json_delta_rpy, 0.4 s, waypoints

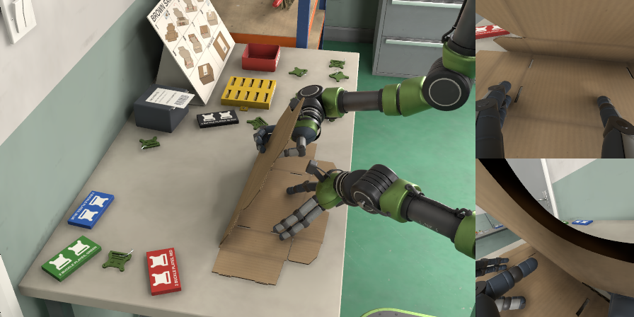R 504 -73 82, 59 80 -11, 78 -60 -15, 43, tips 0 -32 129, 12 31 130, -12 26 128. L 426 44 19, 79 7 -61, 5 -100 -5, 126, tips 0 76 145, 12 -74 147, -12 -75 146. Base. Camera 278 985 868, 21 -77 -60, -97 -26 -1

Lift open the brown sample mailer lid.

{"right": {"position": {"x": 68.4, "y": -21.2, "z": 3.8}, "rotation": {"roll": -2.2, "pitch": 26.7, "yaw": -3.3}, "grip": 0.35, "thumb": {"thumb_x": 0.0, "thumb_y": -0.2, "thumb_z": 0.1}, "index": {"index_x": 0.0, "index_y": 0.0, "index_z": 1.0}, "middle": {"middle_x": 0.0, "middle_y": 2.1, "middle_z": 0.6}}, "left": {"position": {"x": -3.1, "y": 1.1, "z": -17.2}, "rotation": {"roll": -0.6, "pitch": 1.8, "yaw": 0.2}, "grip": 0.94, "thumb": {"thumb_x": 0.0, "thumb_y": -2.9, "thumb_z": 1.2}, "middle": {"middle_x": 0.0, "middle_y": 17.3, "middle_z": 5.1}}, "base": {"forward": 0.2, "left": 0.2, "turn_left": 0.0}}
